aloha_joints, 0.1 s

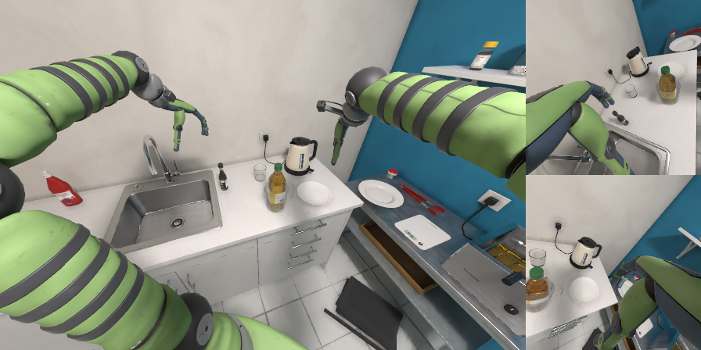R joints -49 25 -10 78 -39 58 45, 614 46 438, 7 1 -100, 100 5 7, 94, tips 15 -14 144, 23 94 144, 6 94 144. L joints 16 -13 -7 91 -3 60 -30, 448 521 450, 0 0 -100, -100 0 0, 118, tips 15 27 141, 23 -110 144, 6 -110 144. Torso joints 520. Camera 49 40 736, 71 35 -62, 44 -90 0
[0.278, -0.219, -0.123, 1.584, -0.046, 1.054, -0.517, 1.00, 0.015, 0.027, 0.141, 0.023, -0.110, 0.144, 0.006, -0.110, 0.144, -0.849, 0.443, -0.177, 1.354, -0.676, 1.015, 0.788, 0.79, 0.015, -0.014, 0.144, 0.023, 0.094, 0.144, 0.006, 0.094, 0.144, 0.520]

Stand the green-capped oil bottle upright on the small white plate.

[0.278, -0.219, -0.123, 1.583, -0.045, 1.054, -0.518, 1.00, 0.015, 0.027, 0.141, 0.023, -0.110, 0.144, 0.006, -0.110, 0.144, -0.893, 0.549, -0.164, 1.265, -0.717, 0.960, 0.824, 0.79, 0.015, -0.013, 0.144, 0.023, 0.093, 0.144, 0.006, 0.093, 0.144, 0.520]
